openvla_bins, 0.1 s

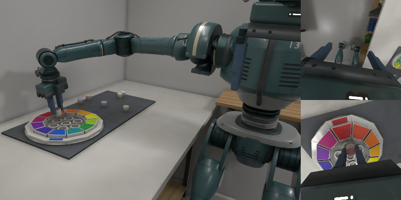R -369 36 936, 0 89 45, 43 -41 80, 27. L 191 -15 357, -7 94 32, -85 -23 48, 110. Base. Camera 1215, 7 -94 -32

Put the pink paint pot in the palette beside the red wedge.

128 131 128 128 128 128 0 128 128 128 128 128 128 255 128 128 128
